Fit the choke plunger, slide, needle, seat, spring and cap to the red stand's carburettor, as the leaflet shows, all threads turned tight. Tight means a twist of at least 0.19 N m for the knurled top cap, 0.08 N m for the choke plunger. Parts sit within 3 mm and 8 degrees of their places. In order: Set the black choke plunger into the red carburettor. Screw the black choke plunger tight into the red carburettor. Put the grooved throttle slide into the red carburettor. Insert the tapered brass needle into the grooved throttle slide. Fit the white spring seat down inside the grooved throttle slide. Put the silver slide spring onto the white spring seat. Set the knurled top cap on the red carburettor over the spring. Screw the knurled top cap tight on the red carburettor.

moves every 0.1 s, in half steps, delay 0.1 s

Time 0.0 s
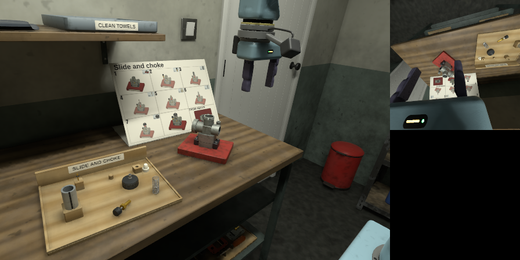C525 R532534374500600499423500436072e603466337

hold
B500504500
B500514500
B500528500
B500541500
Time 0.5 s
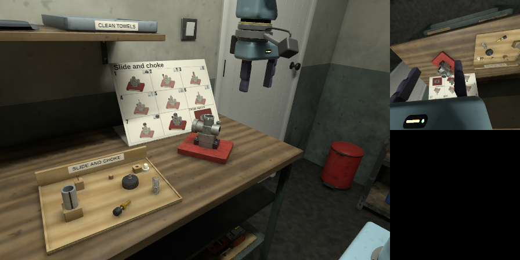C525 R528534370500600499423500436072e598466333

B500551500
B500556500
B500559500
B500558499
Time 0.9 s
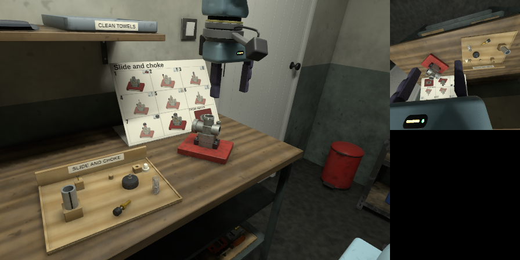C525 R509534355500600499423500436072e580466318

B500551499
B500542500
B500531500
B500518500
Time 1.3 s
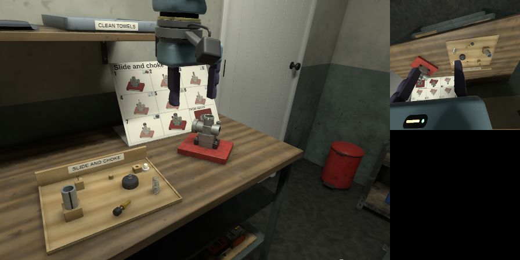C525 R494534343500600499423500436072e565467306

hold
hold
hold
hold
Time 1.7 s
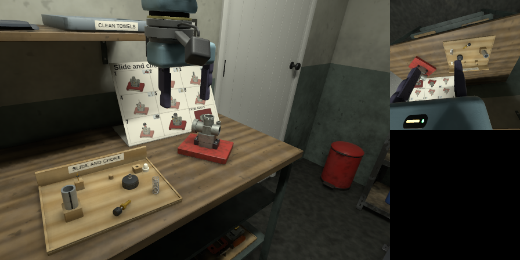C525 R493534342500600499423500436072e564467305

hold
hold
R475510501501506501460
R448522504504514504460
R427542507509524505460
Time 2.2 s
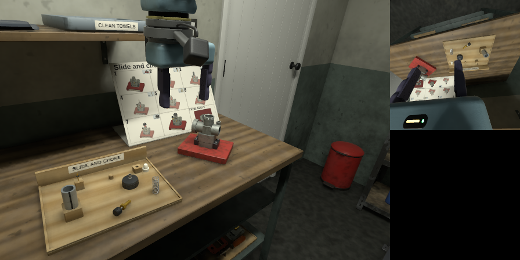C525 R490535343499600500421500439066e560468308

R423556509512534508463
R421572510516544509500
R428582511519552509500
R441586512522556506500
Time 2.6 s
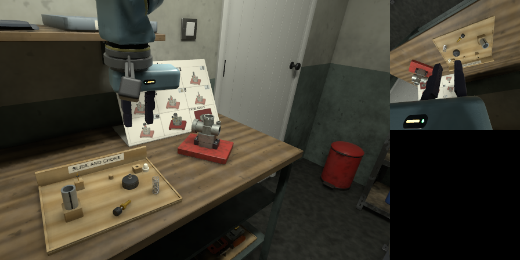C525 R474549345496599511407500463023e546472312

R450590514523556504500
R458596514523556504500
R467600513523556502500
R477598514523552499500
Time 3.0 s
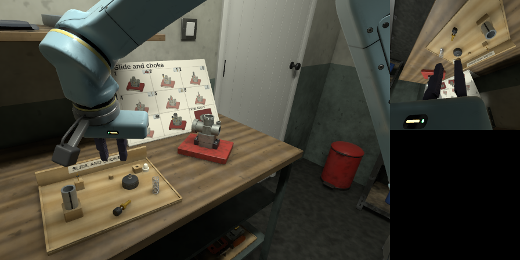C525 R463569347502596528400501504023e528481311

R484594515518546498500
R492582512513534498500
R498568509510524498500
R500554506507516498500
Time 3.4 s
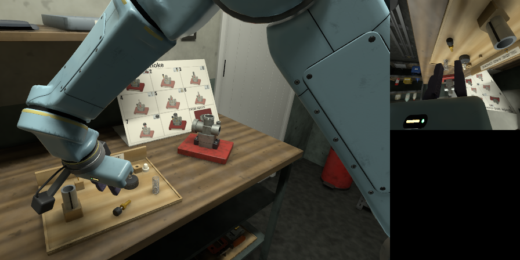C525 R460588350514592537406500534023e513492309

R500542506504510498500
R502530504
R501518501
R501508501500502500500
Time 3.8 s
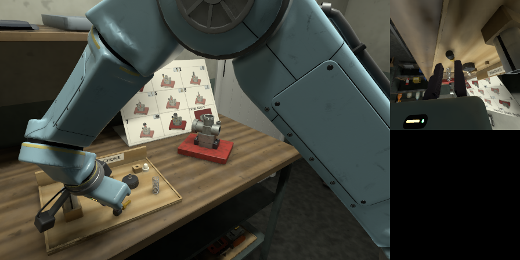C525 R460596351517591539408500540023e509496309

hold
hold
hold
hold
R506510508500498500500
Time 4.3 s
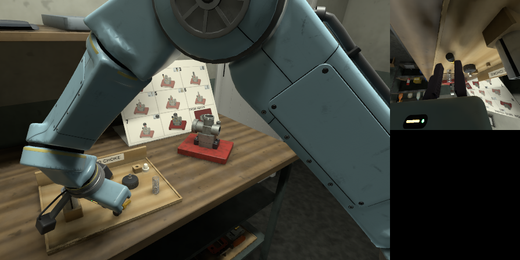C525 R460597351517591538409500541023e508496309

R511518515
R511524518
R509524514
R508522509
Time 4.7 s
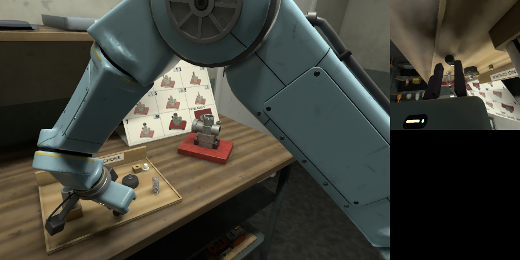C525 R463601355517591539408500540023e507498311

R506518508
R504512504
R503506503
R503504500500500500477
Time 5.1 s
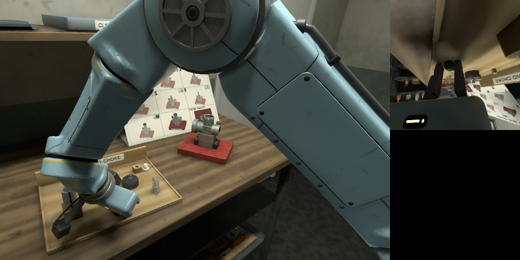C525 R463604356517591539408500540023e506499311

hold
hold
hold
hold
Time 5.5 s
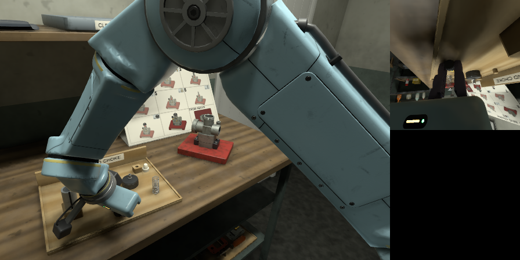C525 R464604355517591539409500540015e506499311

hold
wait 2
R499488501501498501500
R500468503500496500500
R510438504496490502500
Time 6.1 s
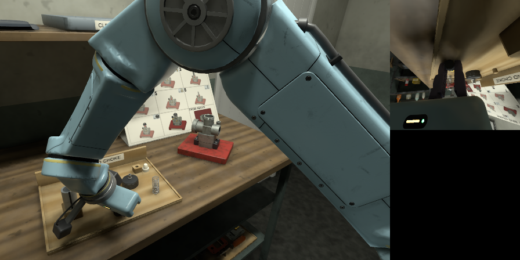C525 R464602356517590539408500539015e508497311

R519420509489482503500
R535414515482468505500
R546418520476458506500
R552428523472454504500
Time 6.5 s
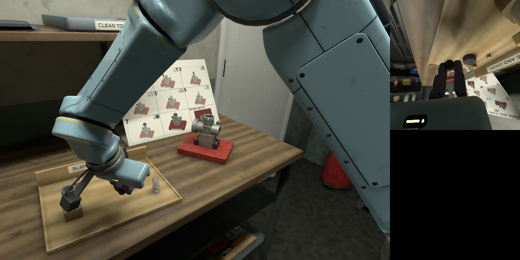C525 R469585358507594532402500522015e526484317

R552440525472452502500
R553452528472450499500
R555460528471450496500
R556466531471450493500
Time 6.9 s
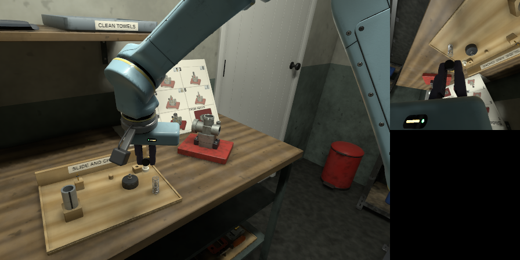C525 R481573364499599512401500486015e543477326

R556468534470448489500
R556472537469446486500
R556476542472444483500
R556478545475444480500
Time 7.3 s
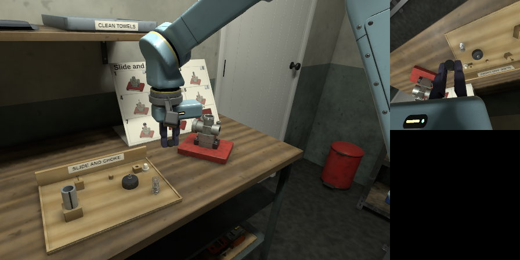C525 R493566371506599491414501449015e549479335

R555478549475442477500
R552482552477444474500
R553484558480442471500
R550486561483442471500
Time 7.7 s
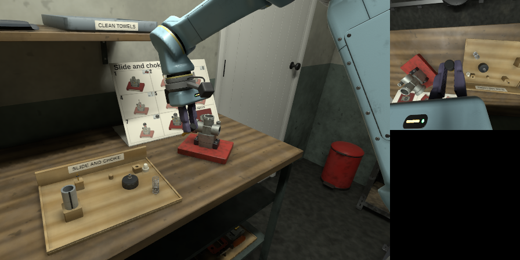C525 R505561382529594481443501418015e547484344

R546488565486444468500
R545490570490444467500
R542492576494442465500
R541492580498442466500
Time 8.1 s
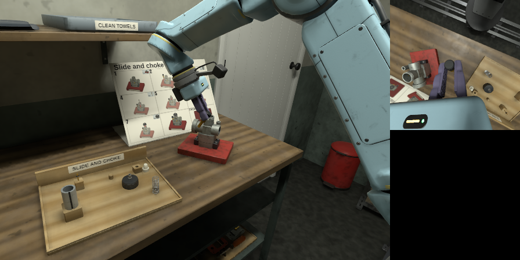C525 R515559397555583489481500402015e542491350

R539494589501440466500e482522517
R534500594504442466500
R532506602508442467500
R527512602510446468500
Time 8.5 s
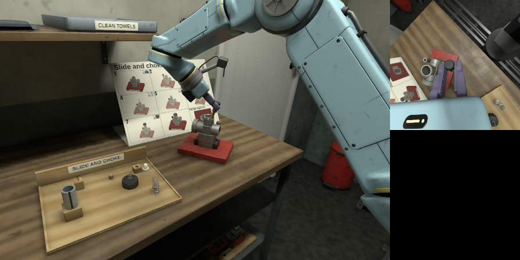C525 R523558416573566517523500403015e539495353

R524520596510454474500
R516528581509464481500
R510532558507476490500
R506532538505484494500
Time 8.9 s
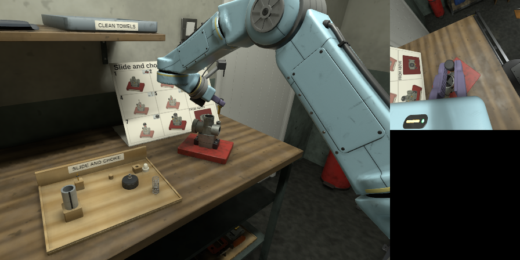C525 R528563435574552543550499414015e538500358

R503526521
R500516508
R500506503
hold
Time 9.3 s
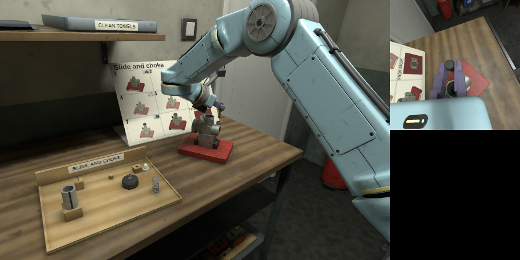C525 R528567439573550547554500416015e538502360

hold
hold
R499502501
R499506501
R499510501501500501500
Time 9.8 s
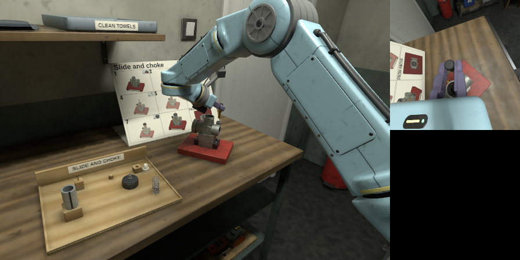C525 R528568439573550547554500416015e538503361

R499510501
R499510501
R499510501
R500510500
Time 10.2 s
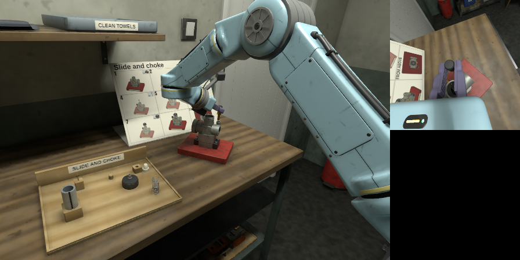C525 R528570439572550547554501416015e537504361

R500508500
R500510500e506504508
R499512499499500501500
R497514500
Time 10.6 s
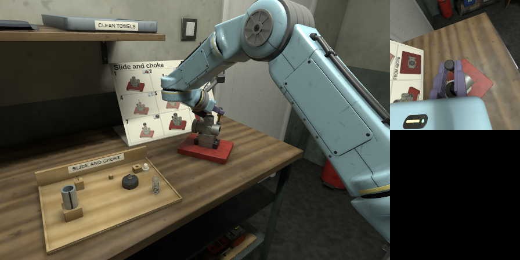C525 R528572439572550547554501416015e538505363

R497510500
R497510500
R497508500
R497506500
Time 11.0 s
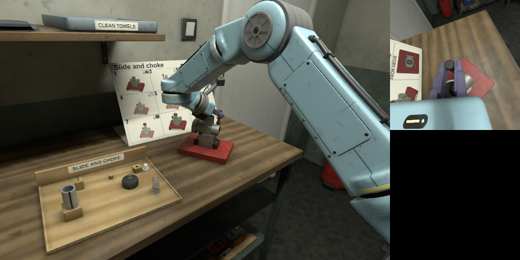C525 R528574439572551547554501416015e537506363

hold
hold
R497500500500500500510
R497500500500500500507
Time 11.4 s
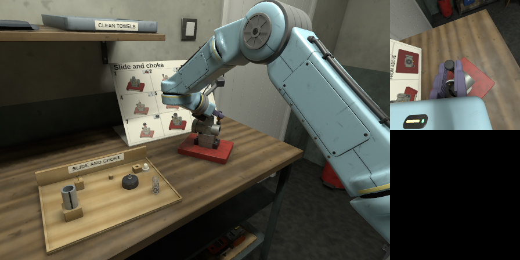C525 R528575439573550547554500416015e537506363

hold
R499498501
hold
R500498500
R501498499
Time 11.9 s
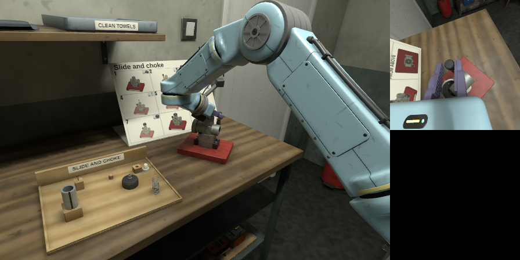C525 R528575439573551547554500416022e537506363

hold
R501500499
hold
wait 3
R493492493499498501500
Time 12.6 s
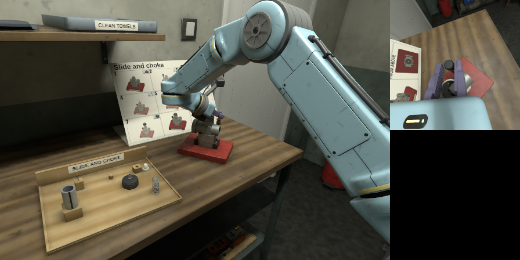C525 R528575439572550547554501416022e537506363

R482482490497496503500
R481474491489484515500
R484472497477470525500
R496474502465458536500
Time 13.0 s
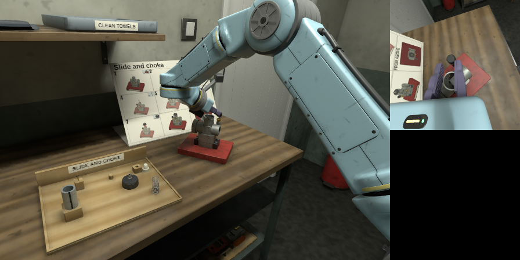C525 R525570437561561550564499423022e543499360

R499482507455448541500
R505486510453446538500
R508488509452448532500
R506494508452452527500e588512533
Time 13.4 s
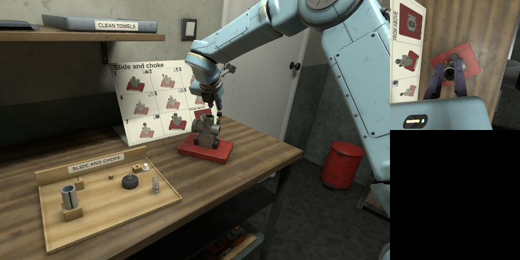C525 R525566438524589540588498453022e564492362

R512498508450454523500e584536551
R516500509449454518500e576562565
R519502509453456514500e559572566
R516504506465468509500e531560549
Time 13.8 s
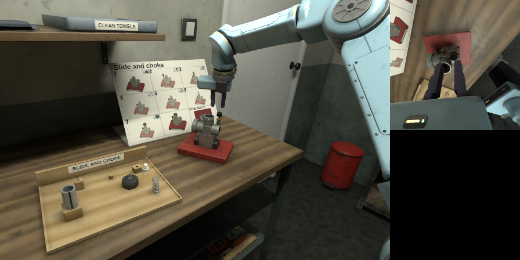C525 R528566440502599510599499486022e579503373

R510506504478482504500
hold
R501502501497498500500
hold
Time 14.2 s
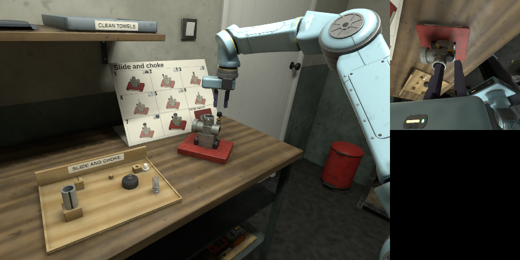C525 R529567440500600500600500494022e580508377

hold
hold
hold
R501500501
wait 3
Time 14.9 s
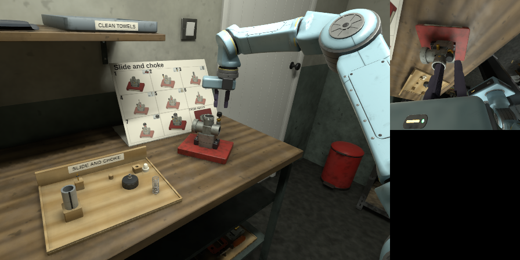C525 R530567441500600500600500494022e580508377

R499510499500500500503
R499522499
R499526499
R500524497
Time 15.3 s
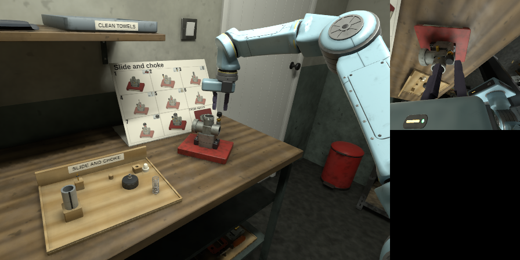C525 R529570440500600500600500494025e581509378

R499518499
R497512500
R494506500
R497504500
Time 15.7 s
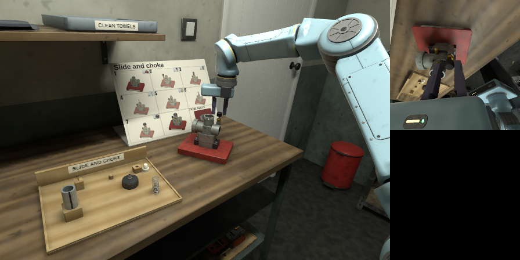C525 R529573440500600500600500494025e581510378

hold
hold
R499500499500500500475
hold
hold
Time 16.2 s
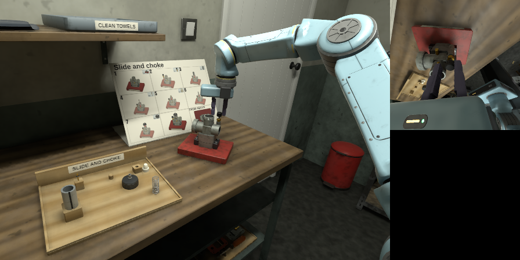C525 R528574440500600500600500494022e581510379

hold
hold
hold
hold
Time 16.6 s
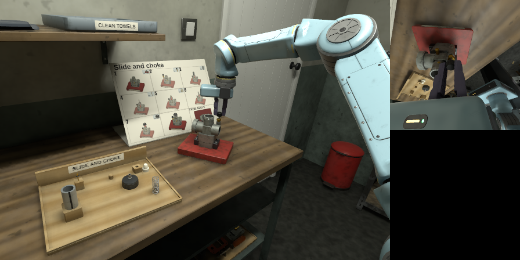C525 R528574440500600500600500494015e581510379

hold
R501500499500528500500
R501500496500558500500
R500500494500580500500e484482488
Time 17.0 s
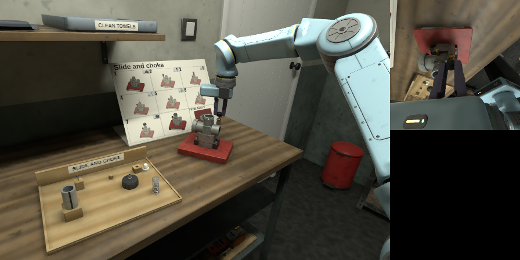C525 R528574440500600500597500474015e580509378

R498500493500594500500
R497500495500600500500
R497500495500600500500
R494500495501602501500
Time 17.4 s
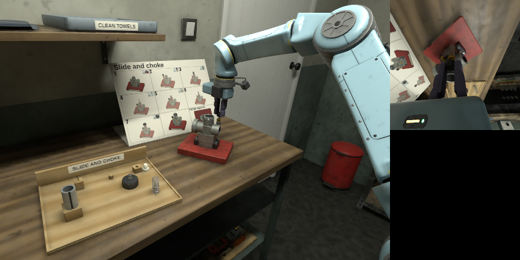C525 R527574439500600500556500417015e576506375

R493500496501604501500
R494500497500606500500
R493500499500604500500
R493500499500604500500e483496495
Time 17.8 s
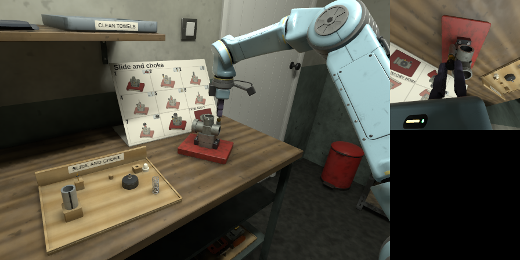C525 R526574439500600500481500402015e571503373

R493500502500604500500
R493500502500606500500
R495500503500608500500
R496500504501610501500
